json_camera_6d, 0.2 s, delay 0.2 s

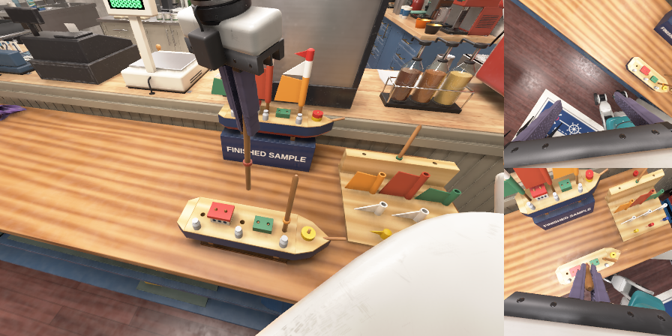R -7 -75 358, 15 59 79, 74 47 -49, 11. L -422 -35 79, 0 72 69, 84 -37 38, 128. Base. Head -32 44. Camera 546, 0 -72 -69
{"right": {"position": [-0.007, -0.075, 0.358], "rotation": [0.660, -0.658, 0.363, 0.736, 0.468, -0.488], "gripper": 0.011}, "left": {"position": [-0.422, -0.035, 0.079], "rotation": [-0.535, -0.586, 0.608, 0.845, -0.372, 0.384], "gripper": 0.128}, "base": [0.000, 0.000, 0.000], "head": [-0.563, 0.768]}

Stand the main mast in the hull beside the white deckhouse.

{"right": {"position": [-0.022, -0.006, 0.405], "rotation": [0.660, -0.652, 0.372, 0.737, 0.469, -0.486], "gripper": 0.000}, "left": {"position": [-0.422, -0.036, 0.079], "rotation": [-0.535, -0.587, 0.608, 0.845, -0.372, 0.384], "gripper": 0.128}, "base": [0.000, 0.000, 0.000], "head": [-0.560, 0.766]}
